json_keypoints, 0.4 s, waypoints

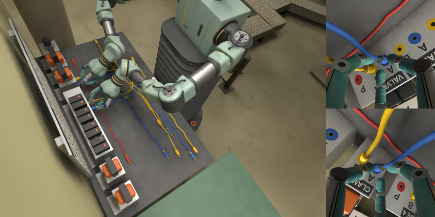R 627 -126 65, 73 -7 -68, -6 98 -17, 26, tips 0 -21 146, 18 11 147, -19 10 147. L 626 29 64, 73 8 -67, 5 98 17, 27, tips 0 22 147, 19 -11 146, -19 -11 147. Base. Camera 725 536 962, -36 -33 -87, -83 53 15
{"right": {"points": [539.4, -117.0, 145.7, 628.8, -148.5, 68.7, 625.9, -103.2, 60.6], "thumb": [0.0, -20.8, 146.1], "index": [18.2, 10.8, 146.7], "middle": [-18.5, 10.4, 146.6]}, "left": {"points": [538.2, 18.8, 144.6, 627.5, 51.9, 67.8, 625.1, 5.6, 59.6], "thumb": [0.0, 21.8, 146.5], "index": [18.7, -10.8, 146.4], "middle": [-18.5, -10.7, 146.6]}, "base": [0.0, 0.0, 0.000]}

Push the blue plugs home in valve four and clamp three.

{"right": {"points": [538.0, -120.4, 203.9, 597.4, -156.1, 103.2, 601.6, -110.5, 100.1], "thumb": [0.0, -20.1, 146.3], "index": [18.3, 10.4, 146.6], "middle": [-18.3, 10.4, 146.2]}, "left": {"points": [537.1, 21.9, 202.3, 596.6, 59.2, 102.1, 601.7, 12.3, 98.9], "thumb": [0.0, 21.6, 146.5], "index": [18.3, -10.9, 146.4], "middle": [-18.4, -10.2, 146.6]}}
